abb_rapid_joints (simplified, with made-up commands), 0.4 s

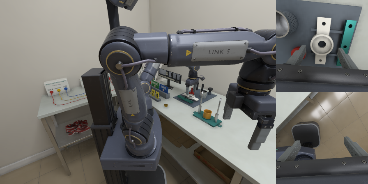R joints 18 -2 17 92 -19 89 0, 364 -315 314, 0 0 -100, 0 -100 0, 110. L joints 23 32 -1 86 -21 56 -68, 475 421 71, 0 0 -100, -82 -57 0, 80. Torso joints 523. Base. Camera 110 -622 588, -8 90 -43, 100 6 -6
T_ROB_R: MoveAbsJ [17.7,-1.6,17.2,92.2,-19.5,89.2,-0.3], v10, fine, tool0;
T_ROB_R: g_MoveTo 110.0;
T_ROB_L: MoveAbsJ [23.1,31.6,-1.0,86.3,-21.5,55.7,-67.7], v10, fine, tool0;
T_ROB_L: g_MoveTo 80.2;
Set_torso [523.3];
Set_base [0.0,0.0,0.0];

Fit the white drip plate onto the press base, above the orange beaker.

T_ROB_R: MoveAbsJ [17.7,-1.7,17.1,92.3,-19.5,89.1,-0.3], v10, fine, tool0;
T_ROB_L: MoveAbsJ [23.3,32.8,-1.3,86.6,-21.8,54.3,-67.3], v40, fine, tool0;
Set_base [0.3,0.0,0.0];
